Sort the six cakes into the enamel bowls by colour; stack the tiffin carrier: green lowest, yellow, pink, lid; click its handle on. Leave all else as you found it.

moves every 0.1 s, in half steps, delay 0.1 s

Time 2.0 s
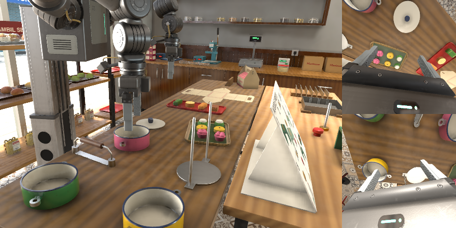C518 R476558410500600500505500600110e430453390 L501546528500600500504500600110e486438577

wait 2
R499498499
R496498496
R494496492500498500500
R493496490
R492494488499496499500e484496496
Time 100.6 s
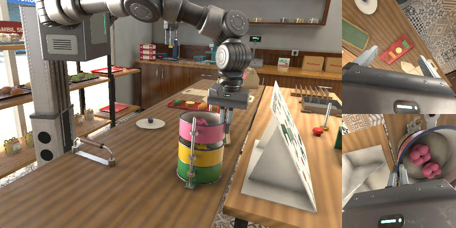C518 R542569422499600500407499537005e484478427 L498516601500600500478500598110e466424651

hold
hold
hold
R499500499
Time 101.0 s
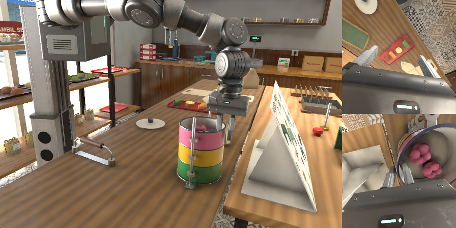C518 R542573422500600500407500538021e485481428 L498516601500600500478500598110e466424651

hold
hold
hold
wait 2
R500502500
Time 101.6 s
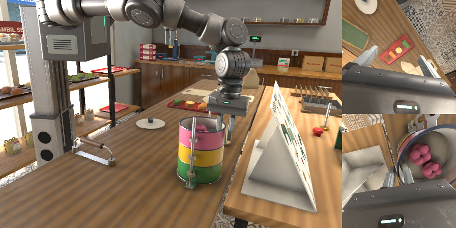C518 R542573422499600500407499537021e485481428 L498516601500600500478500598110e466424651

hold
hold
hold
R500462500500500500521
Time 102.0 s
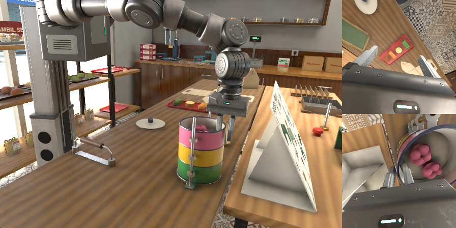C518 R542574422499600500407499537021e485481428 L498516601500600500478500598110e466424651

R499424501
R495392512
R481394526
R466412554
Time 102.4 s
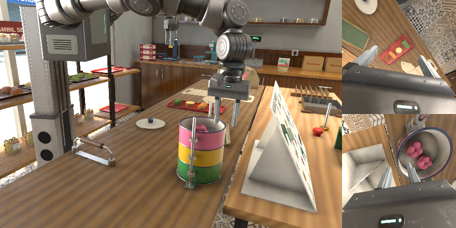C518 R542562423499600500407499537040e483474427 L498516601500600500478500598110e466424651

R453438582
R444468598500500500500e472460474
R441486604e481472485
R437496608e491478497
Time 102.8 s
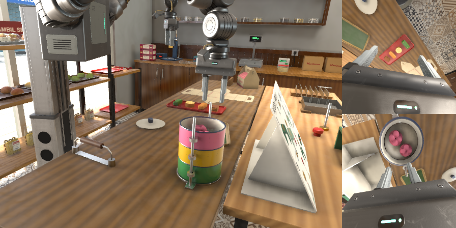C518 R533548439500600500407500537042e477463421 L498516601500600500478500598110e466424651

R439500610e499476510
R439502610e508482518
R437508608e515492525
R437516608e521500530
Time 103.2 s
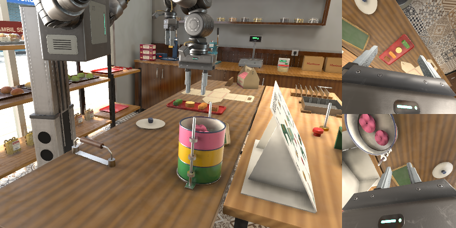C518 R521548460500600499407501538042e476458422 L498516601500600500478500598110e466424651

R439524607
R441532604
R443540602
R444546598
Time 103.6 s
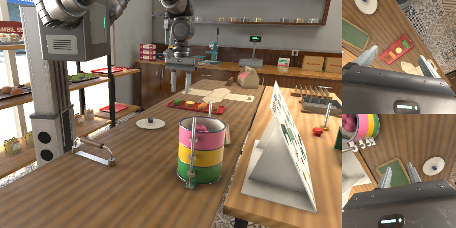C518 R509553480500600500407500538042e482459430 L498516601500600500478500598110e466424651

R444554595
R447560592
R449564589e538546582
R449566589e534548589
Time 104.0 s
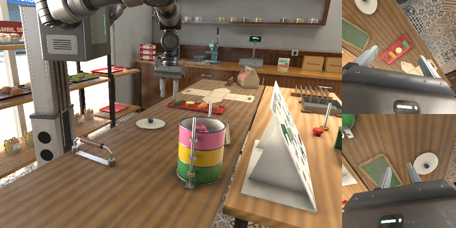C518 R498564499500600500407500538042e490467443 L498516601500600500478500598110e466424651

R449566589
R446568590
R449566587
R451564585
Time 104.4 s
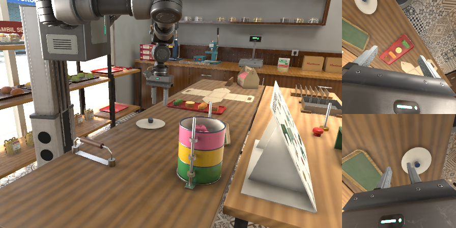C518 R488577516500600500407500538042e496478461 L498516601500600500478500598110e466424651

R453558579501502499500
R461548568
R469540553e495534564
R483524530
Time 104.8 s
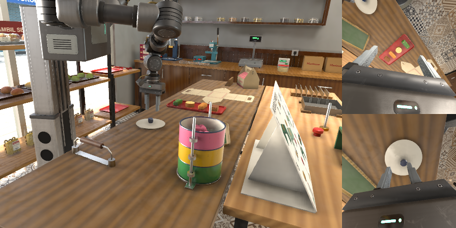C518 R480588531500600500408500538042e497490479 L498516601500600500478500598110e466424651

R492510512
hold
hold
hold
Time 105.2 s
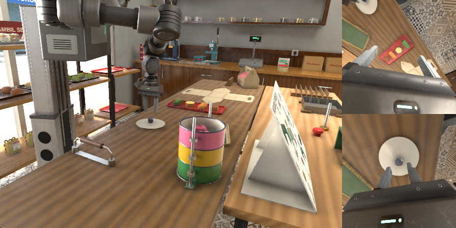C518 R478590534500600500408500539042e496492484 L498516601500600500478500598110e466424651

R500524500
R501548501
R500560500
R501550499
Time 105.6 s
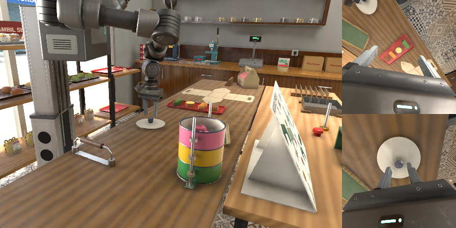C518 R478596534500600500408500538042e496495484 L497516601500600499478501598110e466424651

R500536500
R500526500
R500514500
hold
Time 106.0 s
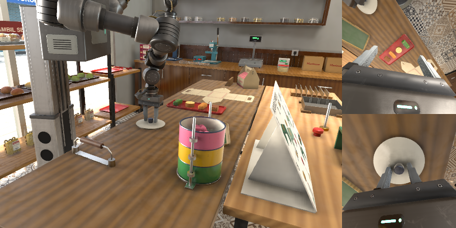C518 R478603534500600500408500538042e495502484 L498516601500600500478500598110e466424651

hold
R500500500500500500460
R500500500500500500460
R500498500500500500460
hold
R500498500500500500474
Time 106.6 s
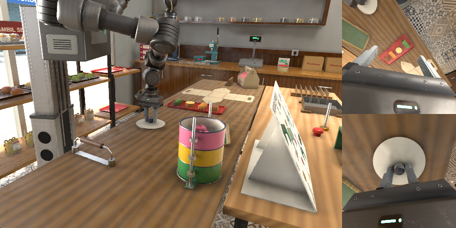C518 R479603534500600500408500538027e495503484 L498516601500600500478500598110e466424651

hold
R499500499
hold
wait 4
R500464500
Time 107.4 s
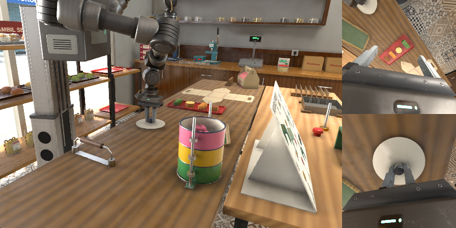C518 R478603534500600500408500538025e495503484 L498516601500600500478500598110e466424651

R501428496e511440491
R511402480500498500500e513416474
R518398460e511408453
R528404438499496501500
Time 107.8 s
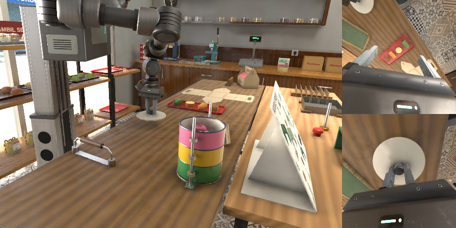C518 R480590532500600500407500538025e496493482 L498516601500600499478501598110e466424651

R533416424499496501500
R539426414500494500500
R541436409
R542438408500496500500
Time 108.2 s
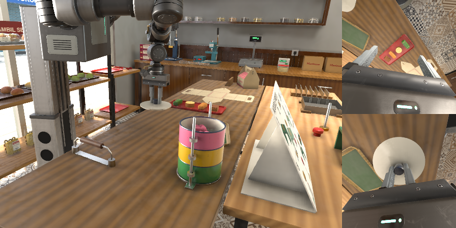C518 R486574517500600500406500535025e496478466 L498516601500600499478501598110e465424651

R541438407499496501500
R542438405500494500500e464448406
R542440408e459446409
R543442407499496499500
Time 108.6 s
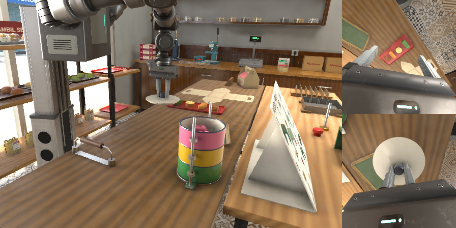C518 R495562498500600500405500532025e491468446 L498516601500600499478501598110e465424651

R543444407500496500500
R543448404500496500500
R543452401500496500500
R546460398497496500500
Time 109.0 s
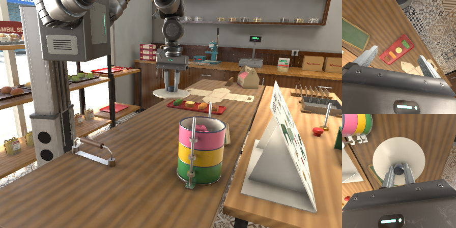C518 R502552482500600501404500530025e482460429 L498516601500600499478501598110e465424651

R547466396497494500500e459480450
R547474396e463486457
R547480396500496500500e468492461
R549488395499496499500e473496470
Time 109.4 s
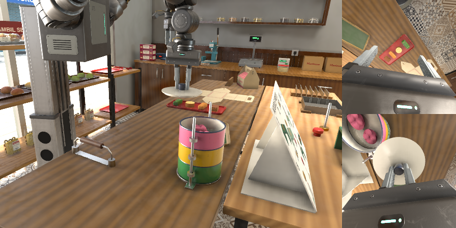C518 R512545460500600500403500526025e473456419 L498516601500600499478500598110e465424651

R549494392499494499500
R546498395
R543498404500496500500
R537500419
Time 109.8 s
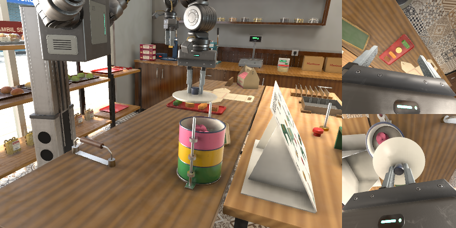C518 R521544439500600500403500523025e469457414 L498516601500600500478500598110e465424651

R530498435499496499500
R519498463
hold
hold
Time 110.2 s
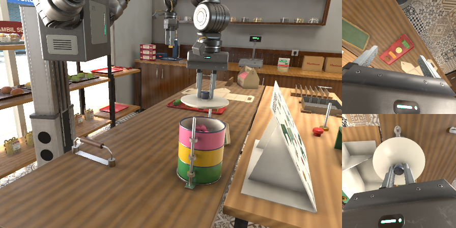C518 R527544428500600500402500521025e469458413 L498516601500600500478500598110e465424651

hold
hold
R499534501
R497568503
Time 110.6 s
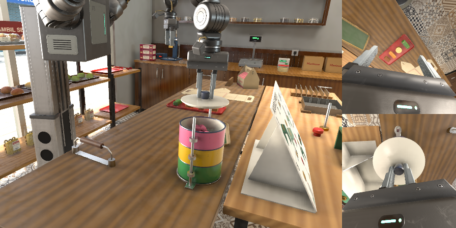C518 R527544428500600500402500521025e469458413 L498516601500600500478500598110e465424651

R496584502e511542497
R500572500
R500550500
R499534501
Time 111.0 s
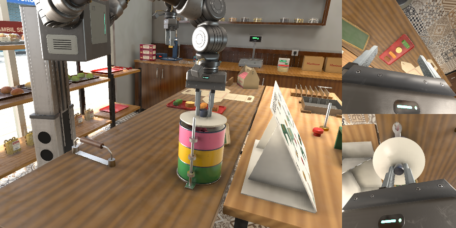C518 R527559428500600500402500521025e471465413 L498516601500600500478500598110e466424651

R499514501
hold
hold
hold
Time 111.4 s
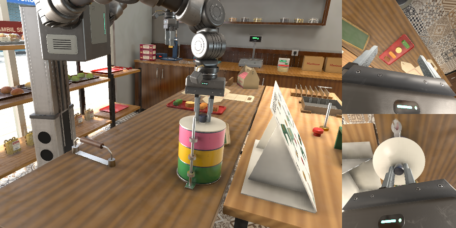C518 R526562428500600500402500521025e472468413 L497516601500600500478500598110e466424651

R500502500500502500517
hold
hold
hold
R501500499
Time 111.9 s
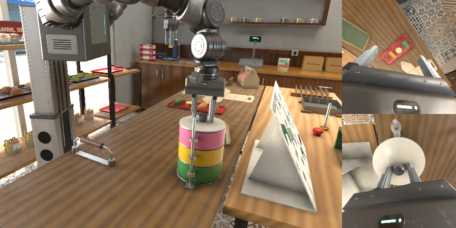C518 R526562428500600500402500522042e472468413 L498516601500600500478500598110e466424651

hold
hold
hold
R490468499500498500500
R477438498500496497500
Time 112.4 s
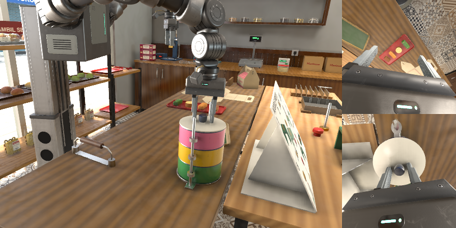C518 R526562428500600500402500522042e472468413 L498516601500600500478500598110e466424651

R452426493500486494500
R423444488498476490500
R400464484498468487500e398478424
R392480481500464486500
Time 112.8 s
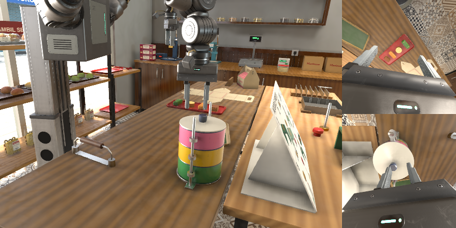C518 R518551427504600499401504514042e462461405 L498516601500600499478501598110e466424651

R386492481501462487500
R388496483501464487500
R388498485502464486500
R386500487504464487500
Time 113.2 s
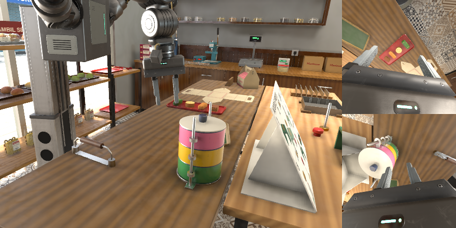C518 R497548423514599501402514489042e439464390 L498516601500600499478500598110e465424651

R382500486504464487500
R389502487504466487500
R416502490504474490500
R446504493504482496500
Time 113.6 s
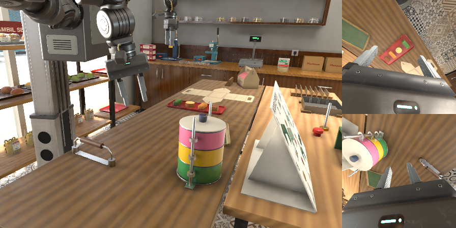C518 R477548421521597507408522469042e410479381 L498516601500600499478501598110e465424651

R466504496501488499500e450522500 Le500498500
R469504495501490499500e450510500
R466502496501490499500e449504502
R463500496503490497500e446510505
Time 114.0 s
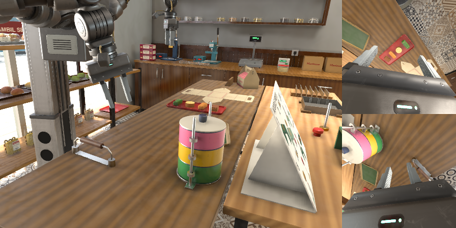C518 R466549420525596512413527458042e398486380 L498516601500600499478500598110e465424651

R460506496503488494500e445514506
R440524496504478493500e410512514
R422544504507470490500e376506527
R422564525508464488500e388498529
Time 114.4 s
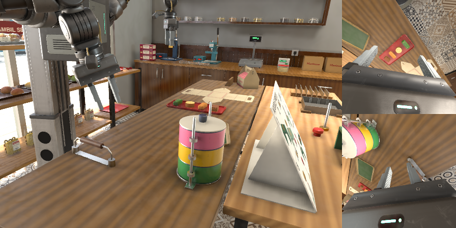C518 R457550419527595516419531450042e385489382 L498516601500600500478500598110e465424651

R432578546509464487500e416508528
R444584563510464490500e446516520
R450582565511464491500e462526517
R451580567511466491500
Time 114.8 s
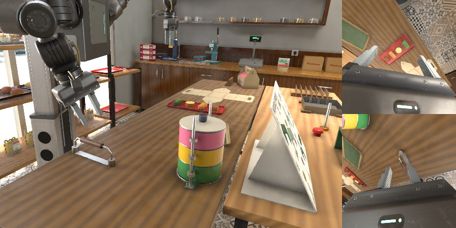C518 R444562425528592527433539436042e367490387 L497516601500600499478501598110e466424651

R454572561511468491500
R458562554510472493500
R466548542508478494500
R482528525506488497500
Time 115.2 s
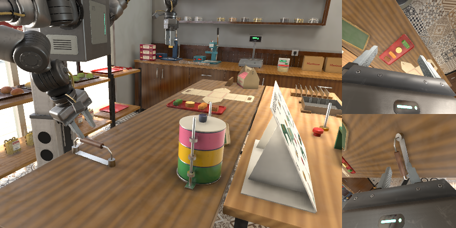C518 R434579438526588540453548426042e363495389 L498516601500600500478500598110e465424651

hold
hold
hold
R500502503
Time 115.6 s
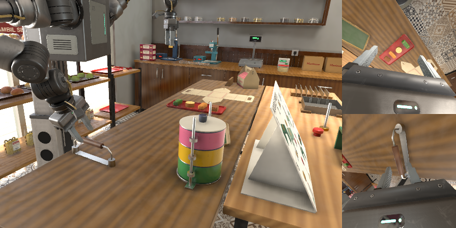C518 R432583441525586544458550424042e363496389 L498516601500600500478500598110e465424651

R503514508
R509528517e524518492
R513536518e557492477
R513540521e613450458
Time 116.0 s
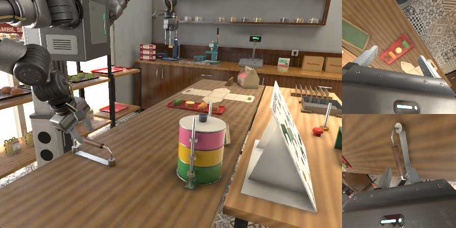C518 R433585443525586544458550425042e366497388 L497516601500600500478500598110e465424651

R512548522499500501500e660438452
R512550528
R512540522
R508526515
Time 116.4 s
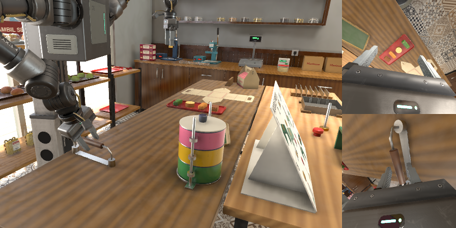C518 R435593447524587544458550424042e392490381 L497516601500600500478500598110e466424651

hold
hold
hold
R500500500500500500460
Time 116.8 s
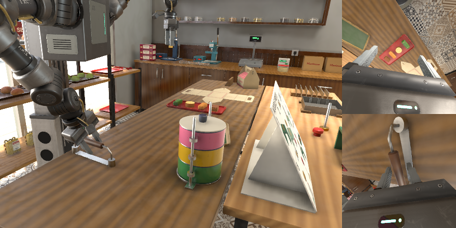C518 R436598449524587543458550424042e400491380 L497516601500600500478500598110e466424651

R501500501500500500460
R500500500500500500460
R500500500500500500465
hold
